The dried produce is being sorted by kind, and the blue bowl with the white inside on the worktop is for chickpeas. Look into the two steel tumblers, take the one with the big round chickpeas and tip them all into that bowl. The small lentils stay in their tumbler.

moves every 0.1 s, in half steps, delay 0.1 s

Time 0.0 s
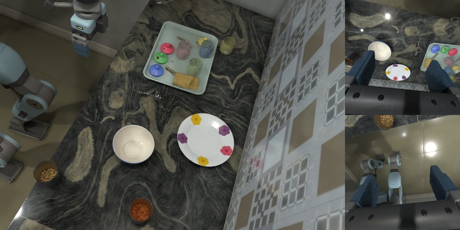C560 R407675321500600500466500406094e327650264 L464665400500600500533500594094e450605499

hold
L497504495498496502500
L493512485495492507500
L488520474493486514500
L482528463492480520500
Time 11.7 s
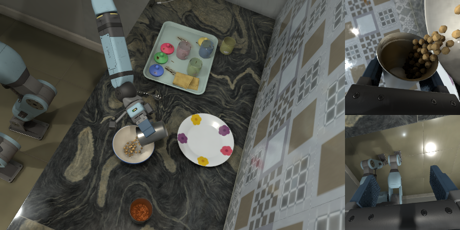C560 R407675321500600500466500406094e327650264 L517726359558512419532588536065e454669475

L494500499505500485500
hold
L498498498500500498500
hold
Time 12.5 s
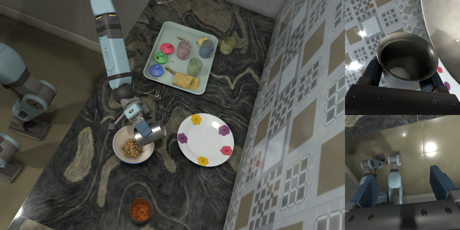C560 R407675321500600500466500406094e327650264 L516726358559508419540584538065e454669473

hold
hold
L502500502497500507500
L507500503495500515500
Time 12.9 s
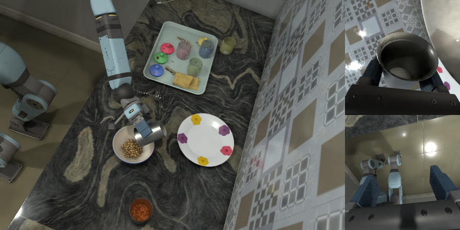C560 R407675321500600500466500406094e327650264 L516726358558509419539584537065e454669474

L511500504493500526500
L513500505493500532500
L515500505491500533500
L515500503489500535500
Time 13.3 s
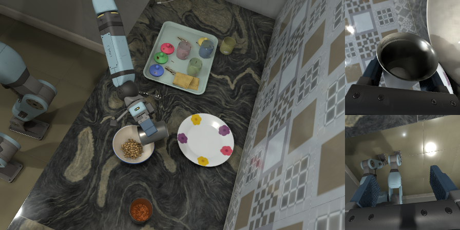C560 R407675321500600500466500406094e327650264 L518726359556516419520592533065e454669475

L513500503489500535500
L511498504489500535500
L511496504489500535500
L509496502489500535500
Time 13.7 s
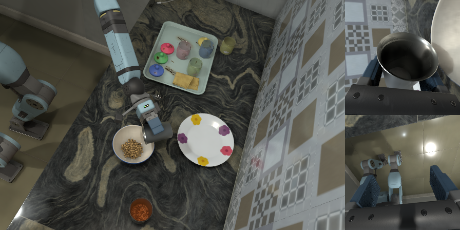C560 R407675321500600500466500406094e327650264 L521726360550525417494597525065e454673478

L507498503491500535500
L509498504491500535500
L507496505489500533500
L505496503487500534500
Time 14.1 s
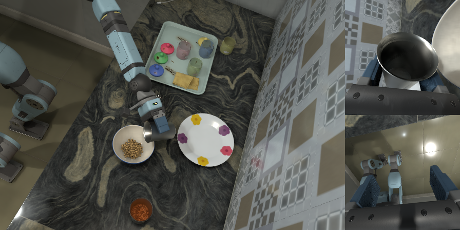C560 R407675321500600500466500406094e327650264 L523725360543532415468593519065e452682481

L502494500489500535500
L498494498489500535500
L488492492489502535500
L477492487491504535500
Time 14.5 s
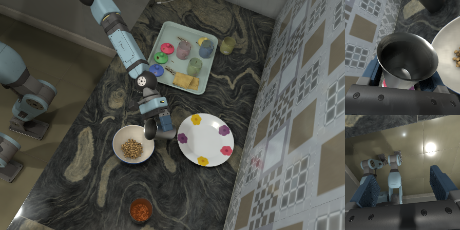C560 R407675321500600500466500406094e327650264 L523724360533535412444582511065e450687481

L463492481491504535500
L452494478491506535500
L441496474491506535500
L432496468491508535500
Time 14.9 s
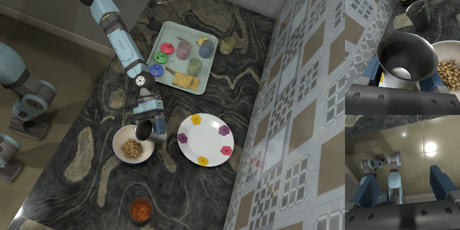C560 R407675321500600500466500406094e327650264 L514723356520536409424565509065e450687480

L420496462491510535500
L411498460493510534500
L405502459495510532500
L403506458494512530500
